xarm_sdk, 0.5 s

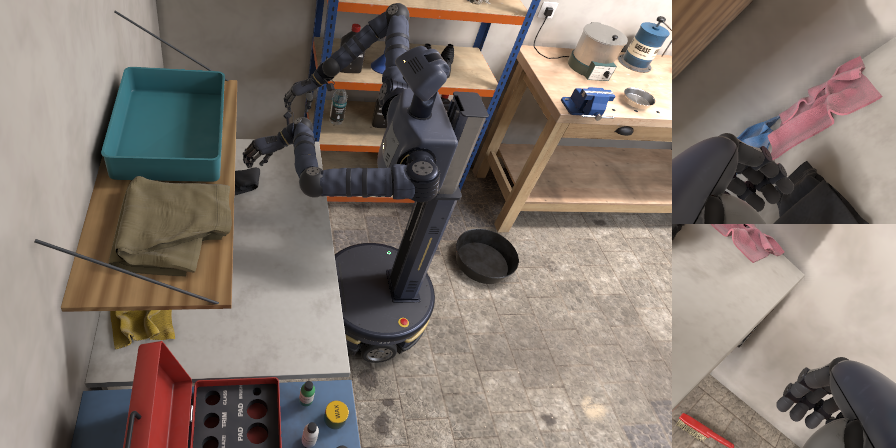R 395 -441 895, 9 1 -100, 99 10 9, 55, tips 15 12 124, 21 82 125, 4 82 125, -13 82 122, -27 84 109. L 571 -109 892, 34 8 -94, -92 -20 -35, 41, tips 15 -19 124, 21 -75 125, 4 -75 125, -13 -75 122, -27 -76 109. Base. Camera 598 1382 2204, -17 -66 -73, -99 10 13
right.set_servo_cartesian([394.7, -441.4, 894.7, 174.9, -0.1, 95.8])
right.set_gripper_position(487)
right.move_thumb(15.1, 11.7, 124.5)
right.move_index(20.7, 81.7, 125.3)
right.move_middle(3.9, 81.7, 125.4)
right.move_ring(-12.5, 82.1, 121.6)
right.move_little(-27.4, 84.4, 109.3)
left.set_servo_cartesian([571.4, -109.5, 891.9, -159.8, 0.2, -77.4])
left.set_gripper_position(365)
left.move_thumb(15.1, -18.5, 123.9)
left.move_index(20.9, -74.8, 125.0)
left.move_middle(3.9, -74.7, 125.0)
left.move_ring(-12.6, -75.0, 121.8)
left.move_little(-27.4, -76.4, 108.8)
base.move(0.0, 0.0, 0.0)

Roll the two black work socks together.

right.set_servo_cartesian([394.6, -441.2, 894.8, 174.9, -0.1, 95.8])
right.move_thumb(15.1, 11.9, 124.5)
right.move_index(20.8, 81.9, 125.6)
right.move_middle(3.9, 82.5, 125.5)
right.move_ring(-12.7, 81.7, 121.6)
right.move_little(-27.2, 83.8, 109.2)
left.set_servo_cartesian([592.2, -93.0, 882.6, -166.2, -0.2, -73.6])
left.set_gripper_position(367)
left.move_thumb(15.0, -17.9, 123.8)
left.move_middle(4.0, -75.3, 125.0)
left.move_ring(-12.6, -76.0, 121.8)
left.move_little(-27.4, -77.4, 108.8)
